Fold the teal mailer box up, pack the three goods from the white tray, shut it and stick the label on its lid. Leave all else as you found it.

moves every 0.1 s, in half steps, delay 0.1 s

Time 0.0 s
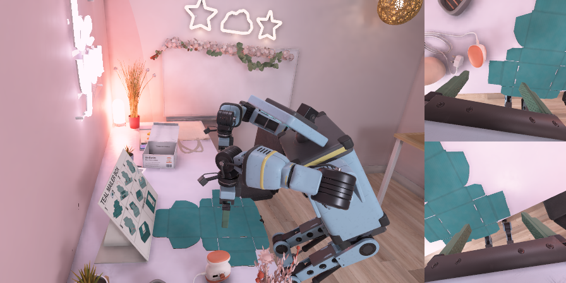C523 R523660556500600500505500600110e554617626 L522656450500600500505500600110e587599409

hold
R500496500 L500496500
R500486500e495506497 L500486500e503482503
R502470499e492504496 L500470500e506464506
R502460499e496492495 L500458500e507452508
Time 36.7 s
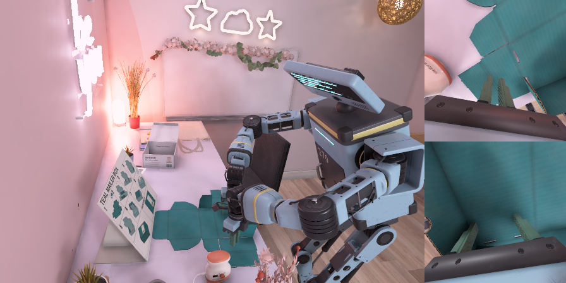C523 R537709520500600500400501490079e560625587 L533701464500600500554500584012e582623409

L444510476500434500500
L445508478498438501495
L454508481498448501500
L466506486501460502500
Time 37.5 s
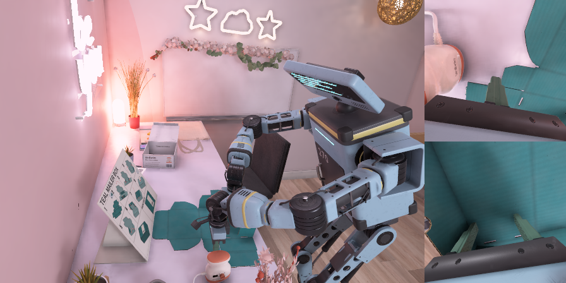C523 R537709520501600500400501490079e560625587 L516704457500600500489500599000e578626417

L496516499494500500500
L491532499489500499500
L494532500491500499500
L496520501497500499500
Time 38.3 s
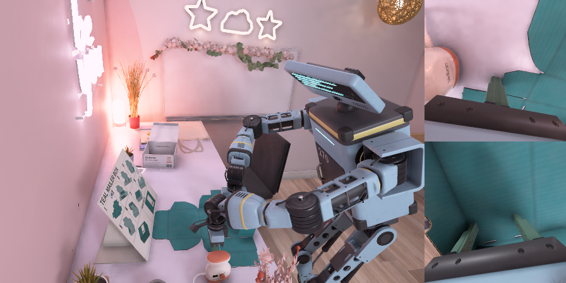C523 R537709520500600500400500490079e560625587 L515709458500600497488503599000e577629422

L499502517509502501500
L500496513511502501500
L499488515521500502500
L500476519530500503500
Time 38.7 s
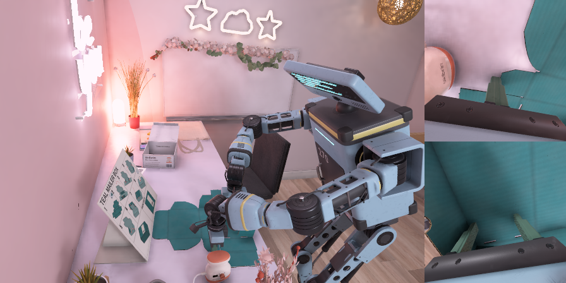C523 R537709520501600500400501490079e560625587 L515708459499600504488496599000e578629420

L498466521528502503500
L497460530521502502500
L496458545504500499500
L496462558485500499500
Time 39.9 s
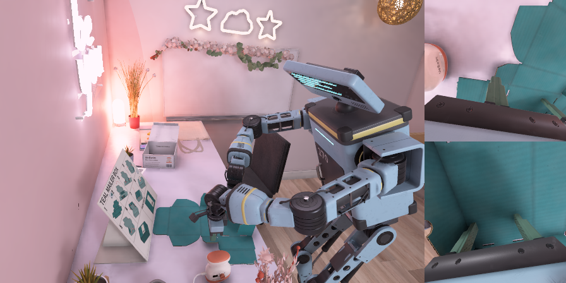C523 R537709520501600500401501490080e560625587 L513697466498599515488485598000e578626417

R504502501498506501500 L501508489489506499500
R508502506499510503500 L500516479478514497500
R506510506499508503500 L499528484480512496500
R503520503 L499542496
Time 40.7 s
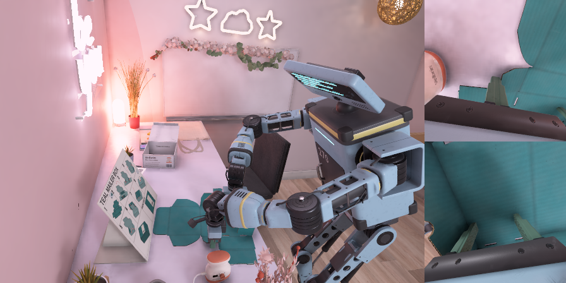C523 R538709521501600500400501495079e561625589 L513705464500599511495489599000e577629422

R503522501501500502500 L498472532520500502500
L497472537511502501500
L496474541496502499500
L497474543481500500500
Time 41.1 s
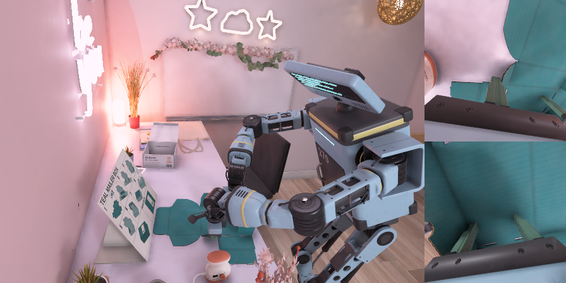C523 R538709521501600500400501495079e561625589 L513699470499598521495479598000e578628419

L496480545472500498500
L496492547470500497500
L496508547479500498500
L497524543
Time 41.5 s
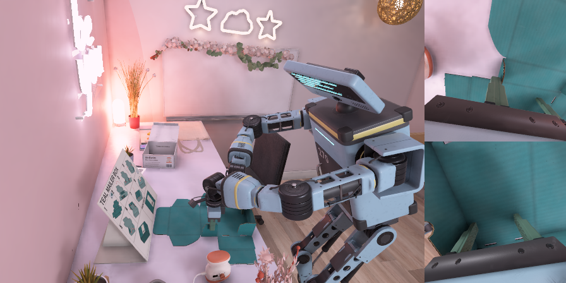C523 R538709521501600500400501495079e561625588 L513696480500600502495498600000e572624431

L496534535
L496538527
L497538516
L499536504
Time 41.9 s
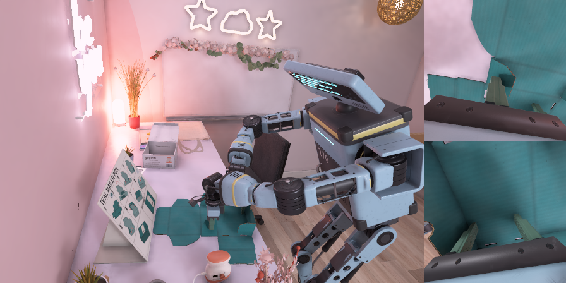C523 R538709521501600500400501495079e561625589 L512703487500600500495500600000e571627440

L498524501
hold
hold
L497500499
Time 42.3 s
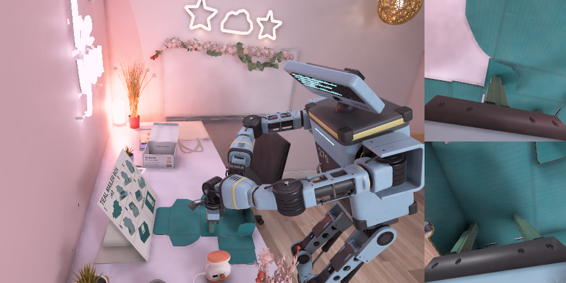C523 R538709521501600500400501495079e561625589 L512707487500600500495500600000e572630443

L498482492e497482490
L499460484e496470474
L496450468
L495454451499500498516
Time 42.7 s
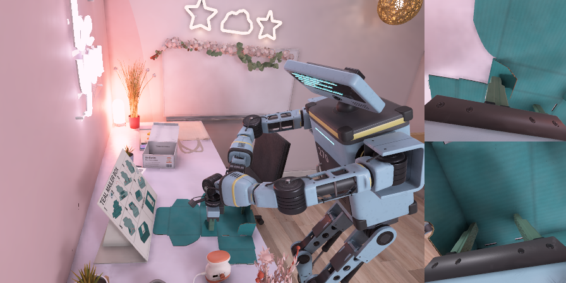C523 R538709521501600500400501495079e561625588 L512701484500600500495500600000e571627440

L487448458
L479442480500500500535
L480460509
L483490531
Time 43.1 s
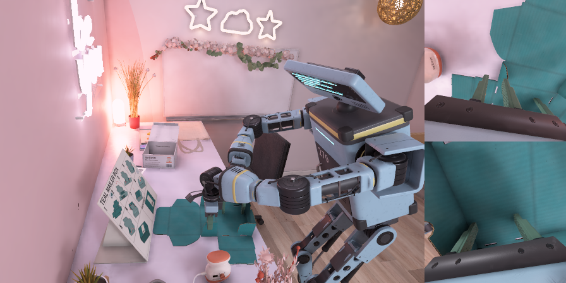C523 R538709521501600500400501495079e561625588 L509690478499600500495500600036e571621433

L491532530
L495560512
L498552501
L497522499
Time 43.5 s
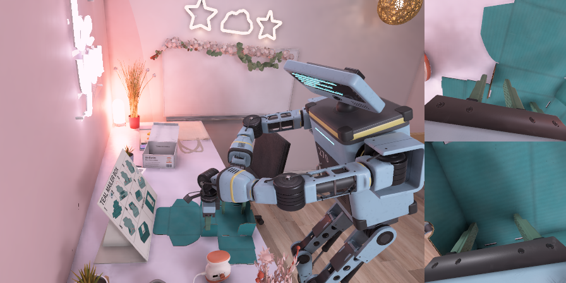C523 R538709521501600500400501495079e561625588 L508697482500600500495500600036e570624441

hold
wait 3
L498504501
hold
hold
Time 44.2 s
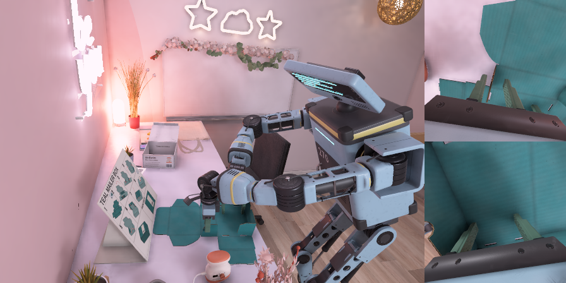C523 R538709521501600500400501495079e561625588 L508698482500600500495500600036e571625442

L497502499
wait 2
L496502499500500500495
L496504499
L497504499500500500495
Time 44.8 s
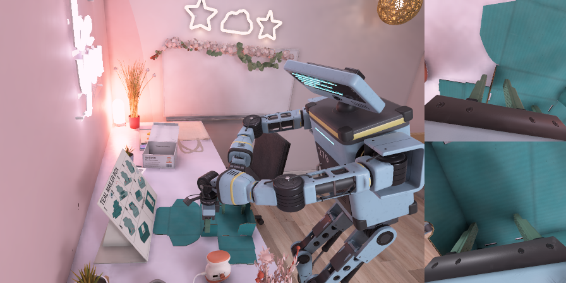C523 R538709521501600500400501495079e561625588 L507698482500600500495500600034e571625442

L497504499500500500495
L497502499500500500495
L498502501499500498495
L498500501499500498495
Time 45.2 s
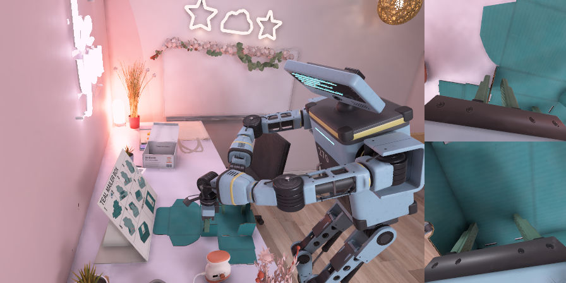C523 R538709521501600500400501495079e561625588 L507699482500600500495500600024e571626442

L498500501500500500495
L498500501500500500495
L500502500500500500495
L500502500500500500495
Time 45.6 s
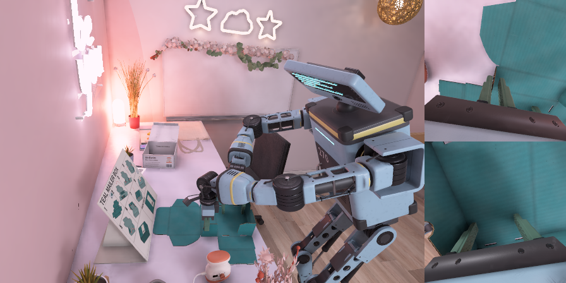C523 R538709521501600500400501495079e561625588 L507698482500600499495501600014e571626443

L497502499500500500497
L497502499500500500497
hold
L499502503502500499497
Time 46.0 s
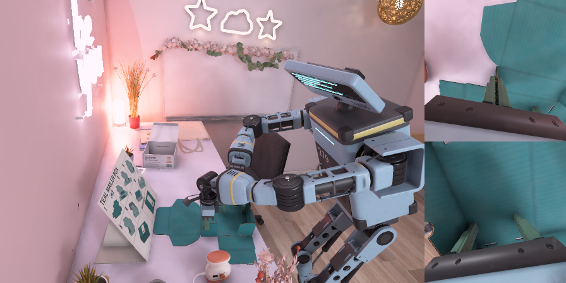C523 R538709521501600500400501495079e561625588 L507699482500600499495501600003e571626443

hold
hold
L501500502500502500504
L505496503
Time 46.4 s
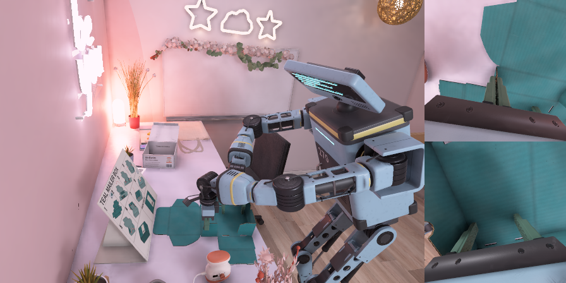C523 R538709521501600500400501495079e561625588 L507699482500600500495500600002e571626442

L514490504e499488477
L528482503
L542476506
L550480505
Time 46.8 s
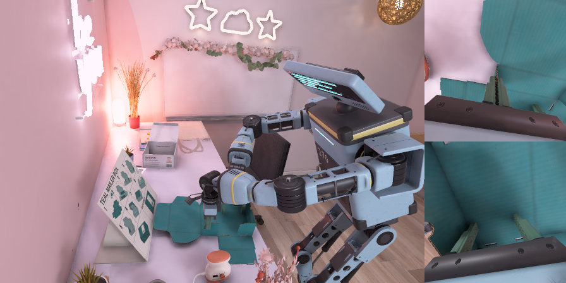C523 R538709521501600500400501495079e561625589 L509697482498600499495501600003e571624438

L551486507
L553494508503502495504
L556504510
L555516508
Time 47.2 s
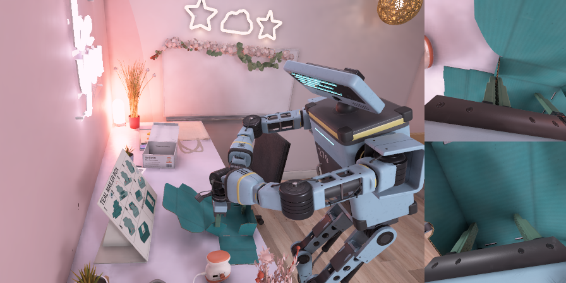C523 R539709520501600500400501494079e561625588 L519694482498600499494500600003e573622428

L553526508e508508480
L546534506
L539538504
L529538505
